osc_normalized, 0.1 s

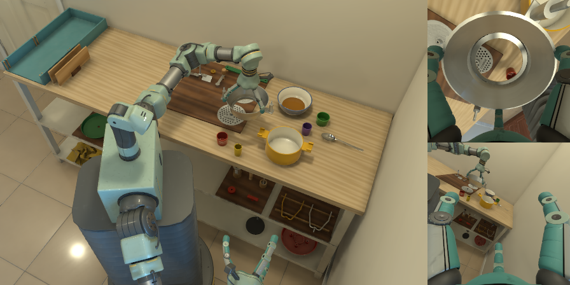R 380 -343 397, 37 92 -10, 93 -37 -3, 142, tips 0 -82 147, 71 41 147, -71 41 147. L 459 411 207, -1 0 -100, 53 -84 -1, 142, tips 0 98 136, 84 -49 136, -83 -48 137. Base. Camera 255 -780 1421, 3 62 -78, 100 -7 -2

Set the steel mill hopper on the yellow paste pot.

[0.000, -0.002, -0.001, 0.000, 0.000, 0.000, -1.00, 0.000, 0.000, 0.000, 0.000, 0.000, 0.000, 0.000, 0.000, 0.000, 0.110, -0.103, 0.019, -0.002, -0.001, 0.007, -1.00, 0.000, 0.000, 0.000, 0.000, 0.000, 0.000, 0.000, 0.000, 0.000, 0.000, 0.000, 0.000]
